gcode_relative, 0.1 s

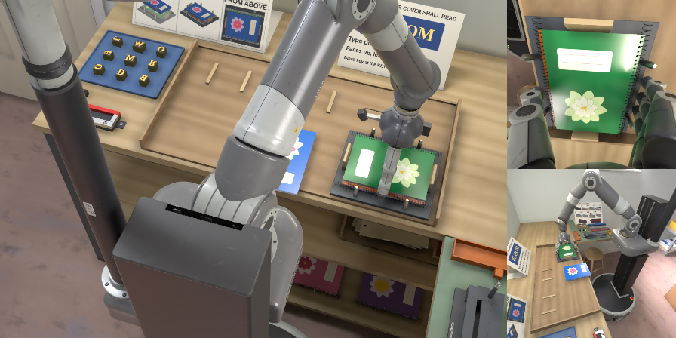R 522 -234 52, -5 1 -100, 100 -1 -5, 152, tips 0 -97 173, 30 94 176, 0 94 176, -30 94 176. Base. Camera -469 -213 1303, 56 19 -81, 31 -95 -1

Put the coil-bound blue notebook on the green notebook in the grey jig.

G91 G1 X0.1 Y0.0 Z2.7
